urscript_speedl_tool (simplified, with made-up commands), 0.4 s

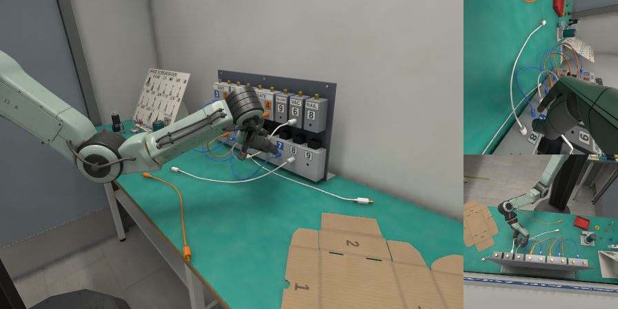R 97 333 763, 68 63 37, -58 17 79, 7, tips 20 38 148, 21 77 150, 8 53 89, -13 48 79. Base. Camera 1194, -2 41 91, 100 5 0

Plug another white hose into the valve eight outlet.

speedl(in_tool([0.067, 0.010, -0.104, 0.00, 0.00, 0.00]), a=5)
rq_move(253)
set_thumb([0.000, -0.019, 0.006])
set_index([-0.003, 0.013, 0.006])
set_middle([0.001, 0.002, 0.006])
set_ring([0.000, 0.000, 0.004])
set_base([0.000, 0.000, 0.000])
